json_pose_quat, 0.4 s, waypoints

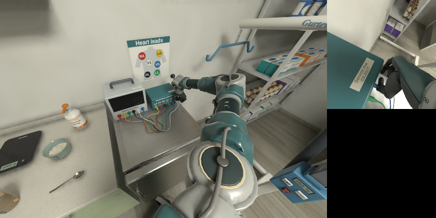R 428 -667 898, 35 20 -91, -42 -84 -35, 5, tips 16 33 106, 18 59 109, 6 45 63, -10 43 56, -22 42 51. Base. Head -53 44. Camera 103 -74 1470, 43 -57 -70, -80 -60 0
{"arm": {"position": [0.428, -0.667, 0.898], "rotation": [0.144, -0.947, 0.247, -0.149], "gripper": 0.005, "thumb": [0.016, 0.033, 0.106], "index": [0.018, 0.059, 0.109], "middle": [0.006, 0.045, 0.063], "ring": [-0.010, 0.043, 0.056], "little": [-0.022, 0.042, 0.051]}, "base": [0.000, 0.000, 0.000], "head": [-0.924, 0.772]}

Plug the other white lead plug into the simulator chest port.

{"arm": {"position": [0.367, -0.638, 0.939], "rotation": [0.078, -0.954, 0.243, -0.158], "gripper": 0.024, "thumb": [0.016, 0.020, 0.107], "index": [0.016, 0.073, 0.108], "middle": [0.006, 0.045, 0.071], "ring": [-0.010, 0.041, 0.063], "little": [-0.022, 0.040, 0.057]}, "base": [0.000, 0.000, -0.001]}
